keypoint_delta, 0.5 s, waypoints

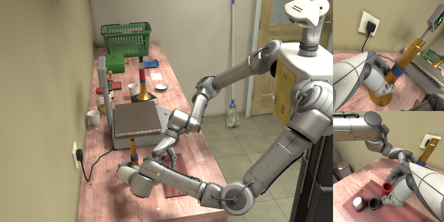R -31 883 1055, 17 90 -40, -91 0 -41, 37, tips 14 24 134, 26 77 135, 7 77 135, -11 44 71. L -173 876 1091, 23 45 86, 97 0 -26, 29, tips 14 -24 134, 25 -67 136, 7 -71 135, -11 -69 131. Base. Camera 941, -2 49 87, 100 4 0

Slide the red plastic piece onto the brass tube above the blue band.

R500500500477500490522500510t502507500i500491500m500491500r500500499 L500500500485500504514501496t493482495i499510497m500502500r501503499 B500500500
